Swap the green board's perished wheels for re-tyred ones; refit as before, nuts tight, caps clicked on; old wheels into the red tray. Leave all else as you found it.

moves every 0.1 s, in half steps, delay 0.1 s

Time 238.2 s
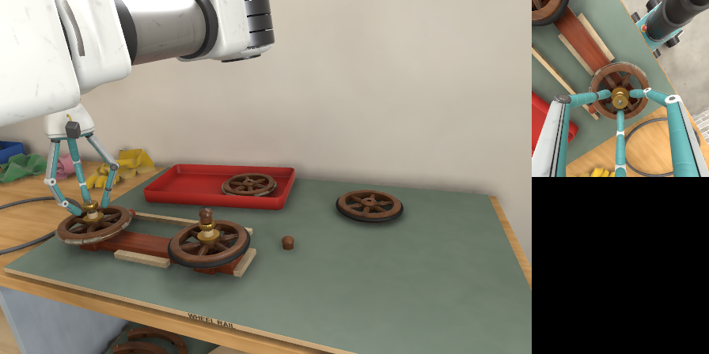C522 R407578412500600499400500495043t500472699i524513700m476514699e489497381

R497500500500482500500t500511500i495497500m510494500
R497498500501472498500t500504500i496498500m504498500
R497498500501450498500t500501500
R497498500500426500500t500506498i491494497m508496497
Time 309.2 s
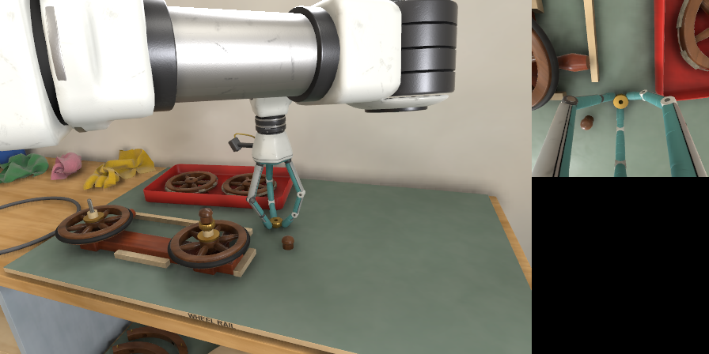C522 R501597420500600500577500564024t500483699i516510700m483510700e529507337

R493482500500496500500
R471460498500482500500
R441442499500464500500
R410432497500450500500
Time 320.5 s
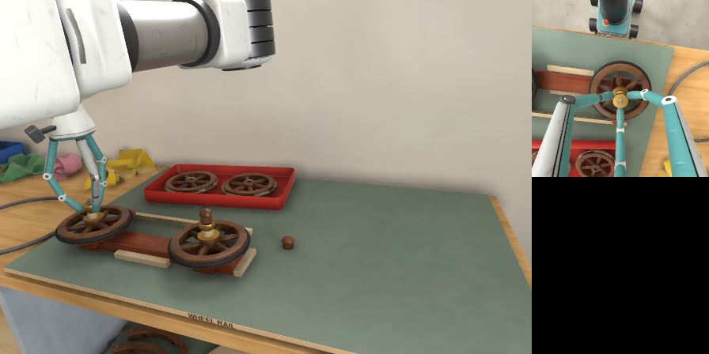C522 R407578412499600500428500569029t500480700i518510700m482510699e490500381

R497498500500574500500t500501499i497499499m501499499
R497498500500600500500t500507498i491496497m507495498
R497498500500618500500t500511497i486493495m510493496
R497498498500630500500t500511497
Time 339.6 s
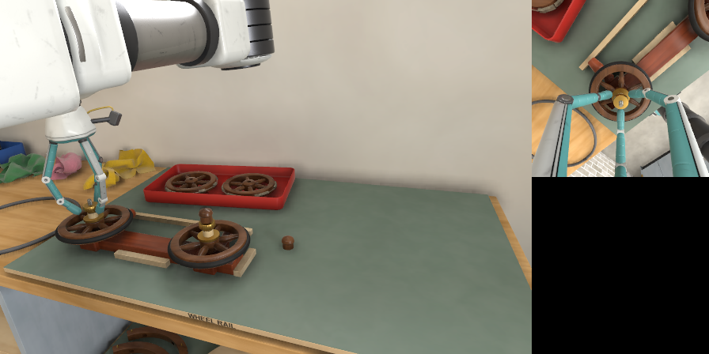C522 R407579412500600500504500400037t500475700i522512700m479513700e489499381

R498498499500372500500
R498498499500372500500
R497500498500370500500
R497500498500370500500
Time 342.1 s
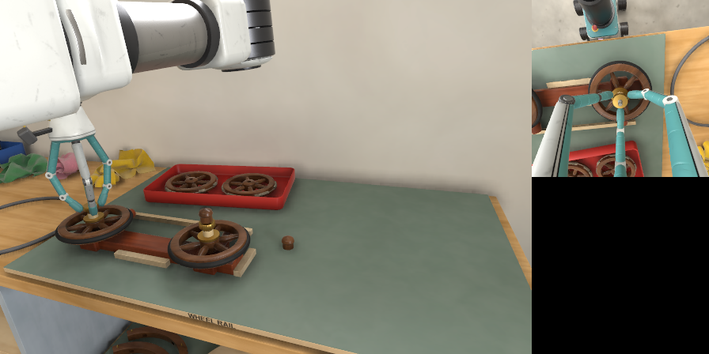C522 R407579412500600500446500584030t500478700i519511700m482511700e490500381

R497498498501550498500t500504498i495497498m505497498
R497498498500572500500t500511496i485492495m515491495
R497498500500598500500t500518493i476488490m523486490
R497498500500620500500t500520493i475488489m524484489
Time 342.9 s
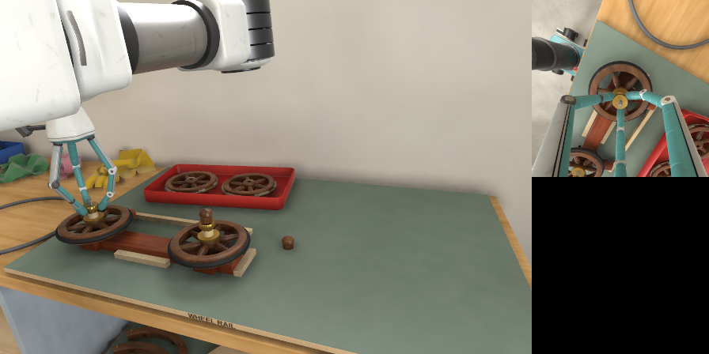C522 R407579412500600500548500588023t500482699i516508699m485509699e489500381

R497496500501618498500
R497496500501602498500
R497498500500582500500
R497498500502566501500
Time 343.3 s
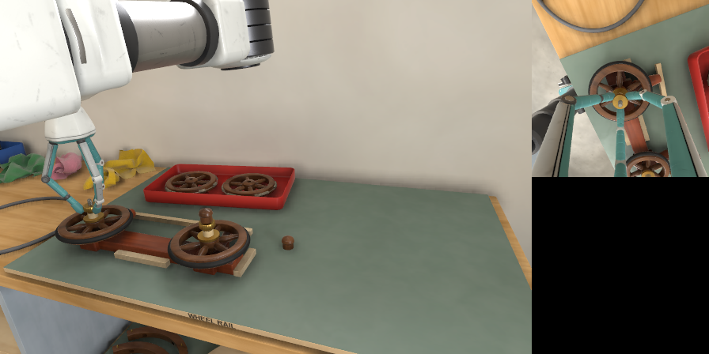C522 R407579412500600500595500530023t500482699i516509699m485509699e489499381

R497496500502558501500
R497496500500556500500
R497496500500554500500
R497498500500554500500
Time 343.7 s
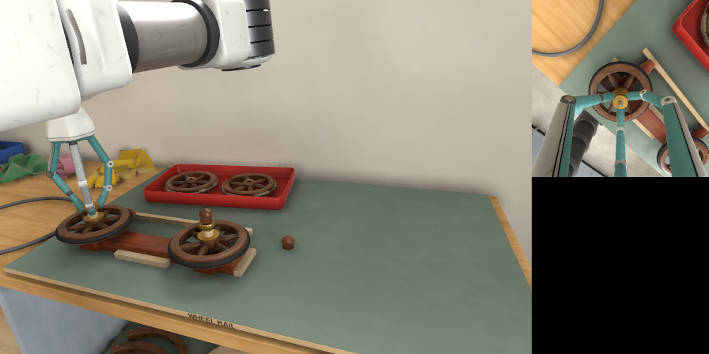C522 R407579412500600500599500490023t500482698i516509699m485509699e489500381

R497496500501554498500
R497496500501554498500
R497496500500554500500
R498496499500554500500t500517494
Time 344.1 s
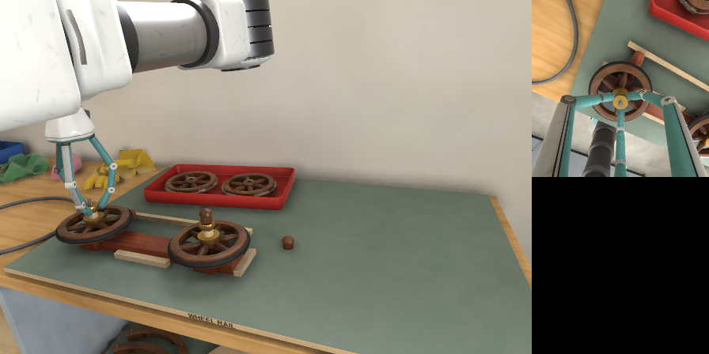C522 R407579412500600500590500457023t500482698i516509699m484510699e489500381

R498496499500556500500
R498496499500554500500
R497496500500554500500
R498496499500554500500m525484488
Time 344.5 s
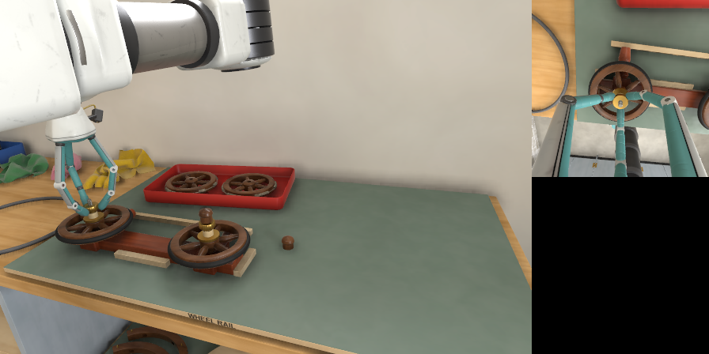C522 R407579412500600500570500428023t500482698i516509699m484510699e489500381

R498496499501554498500
R498496499501554498500
R497496500501556498500i475490490m523482489
R498498499500554500500
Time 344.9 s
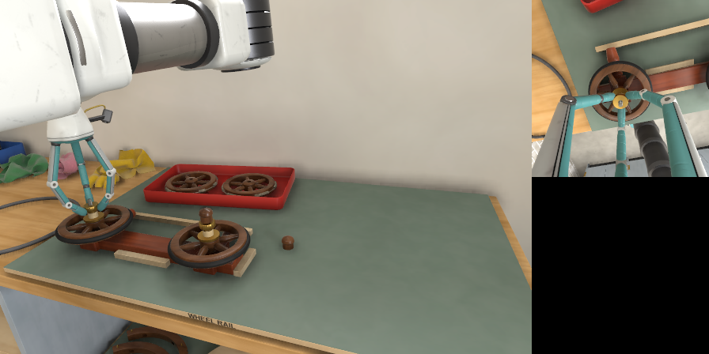C522 R407579412500600500542500409023t500482698i517507699m486511699e489500381

R500498500500542500500i473492490m521479489
R498498499500488500500t500517495i472494490m520478489
hold
Ri472495490m519477489
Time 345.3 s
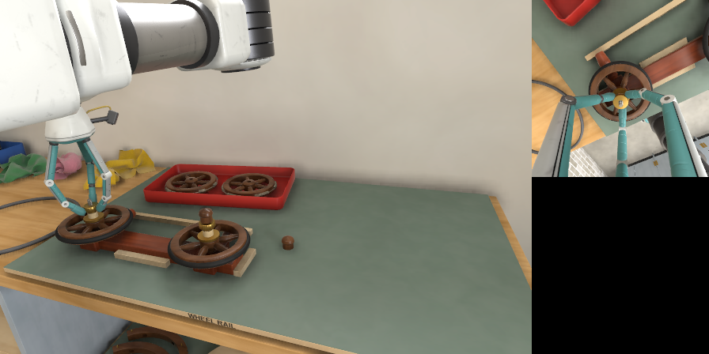C522 R407579412500600500522500402023t500483698i517506699m487512699e489500381

hold
hold
R497498498500514500500
R497498498500528500500
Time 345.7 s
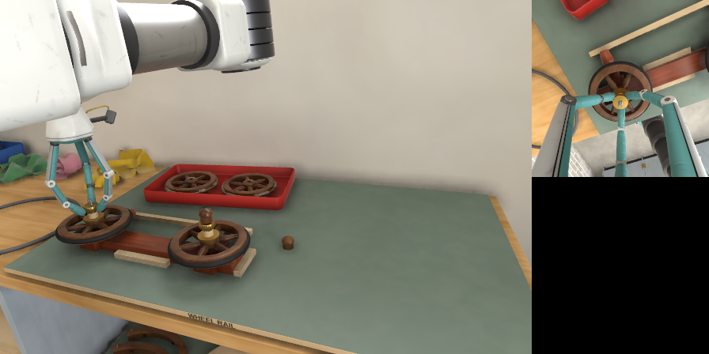C522 R407579412500600500531500405023t500482698i516508699m485511699e489500381

R496498499500538500500
R496498499500538500500i472494490m521477489
R497498498500536500500
R497498498500532500500i471496490m519475489
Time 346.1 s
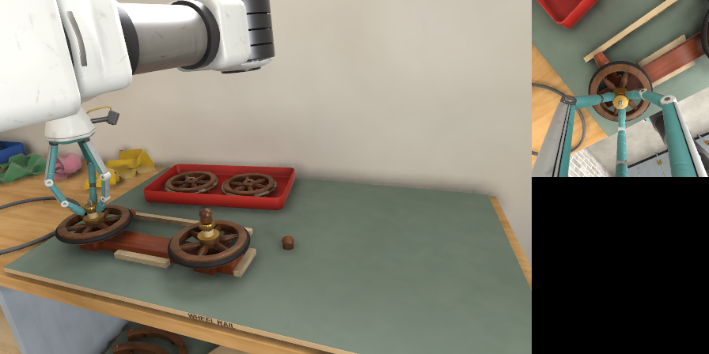C522 R407579412500600500512500401023t500482698i517507699m486512699e489501381

R498498499500524500500
R498498499500516497500i470498490m518474489
R497498498500496500500
hold
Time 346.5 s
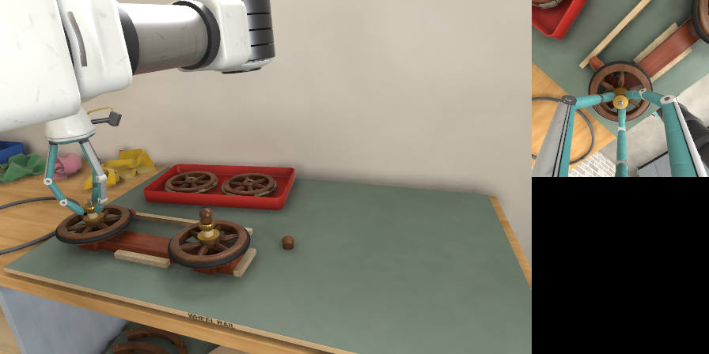C522 R407579412500600500496500400023t500482698i517507699m486511699e489501381

hold
hold
hold
R496498499500510500500
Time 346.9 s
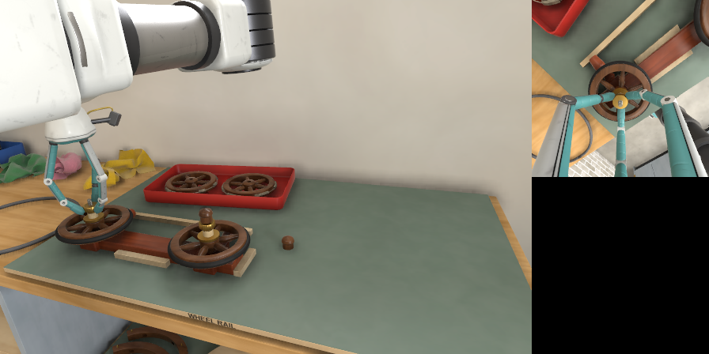C522 R407579412499600500501500400023t500482699i516508699m486510699e490501381

R496498499500516500500
R496498499500514500500i470498490m518475489
hold
hold
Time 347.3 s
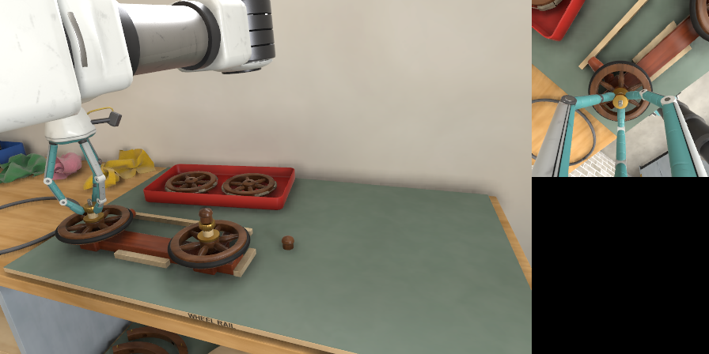C522 R407579412499600500494500400023t500482699i517508699m486510699e490501381

hold
R498498499500500500500t500509497i485497495m510488495
R498498499500498500500t500499500i500499500m501500500
Ri501500500m499500500
R498496499t500499500i501501500m498500500
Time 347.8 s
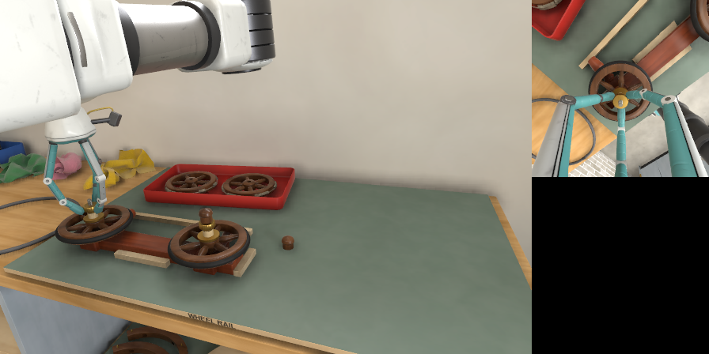C522 R407579412499600500496500400026t500480699i518508699m485511699e490501381

R498488499t500498500i501502500m498500500
R497474498t500498500i501502500m498501500
R497460498t500493500i505504500m493503500
R501452498i505504500
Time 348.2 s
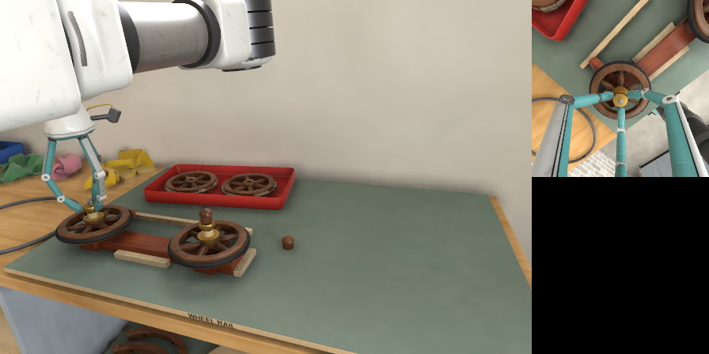C522 R407577412499600500495500400031t500478699i520510699m482512699e490500381

R525452496
R556456492m498500500
R591464488t500499501m499500500
R615474483
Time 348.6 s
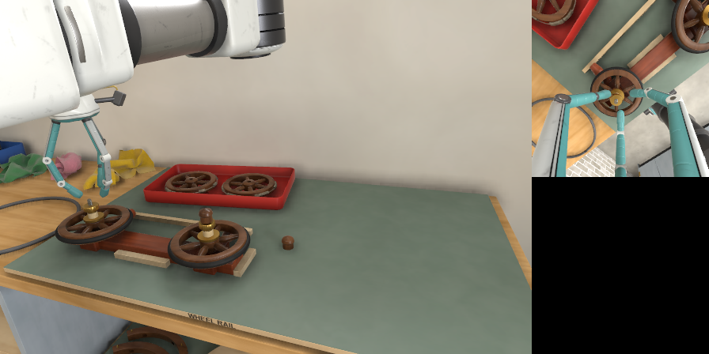C522 R413568411499600500495500400043t500472699i524514699m476514699e494496378

R629486481
R633494479
R632498481500500497500
R630502480e575502406
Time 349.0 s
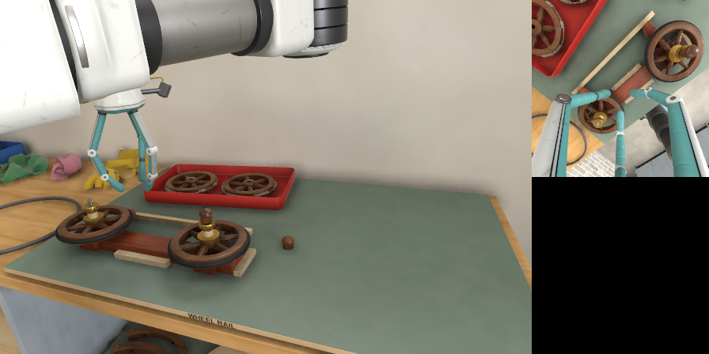C522 R437566408499600500495500400044t500471700i525514699m476514699e511495364

R629506481e571504401
R629510481e561506401
R629514481
R629518481
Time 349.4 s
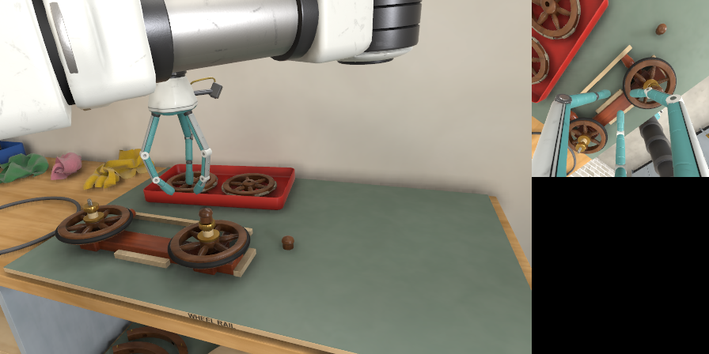C522 R462568405499600500495500400044t500471700i525514699m476514699e525496346

R629526481
R629530481
R625538483
R619548481
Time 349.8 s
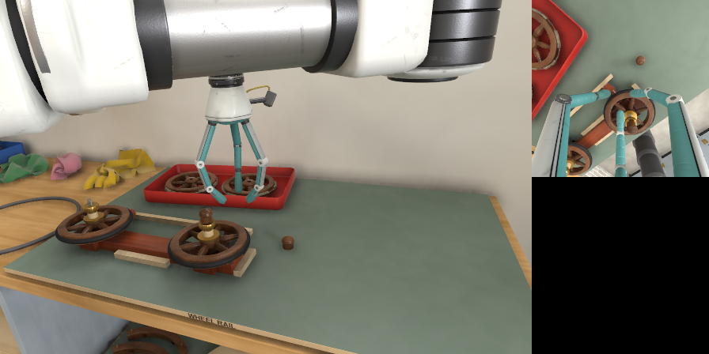C522 R486573402499600500495500400044t500471700i525514699m476514699e533499329

R601558485
R581564488
R549558491
R524544495
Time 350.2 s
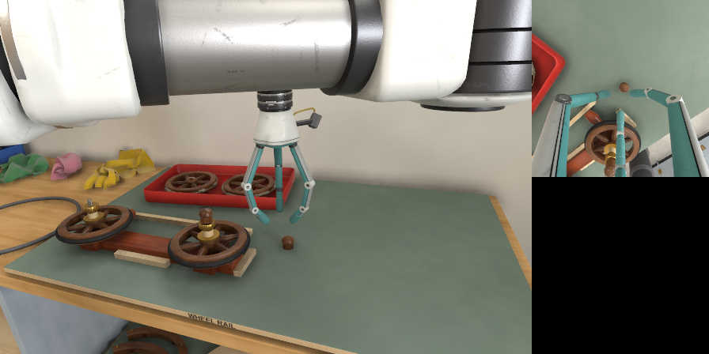C522 R504584400499600500495500400044t500471700i525514699m476514699e536503318

R506524499
hold
hold
R497498498
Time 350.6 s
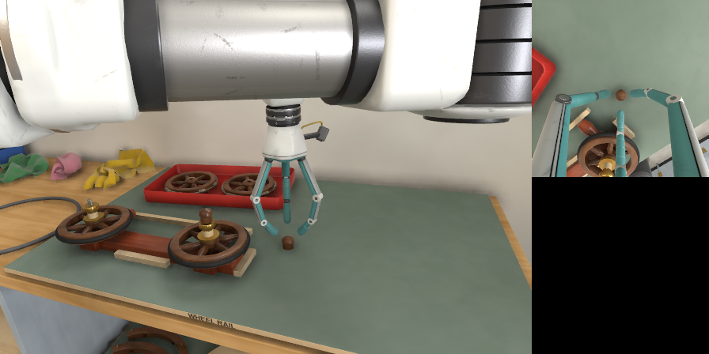C522 R506589399500600500495500400044t500471700i525514699m476514699e536505316

hold
hold
hold
R496516499
R497534498
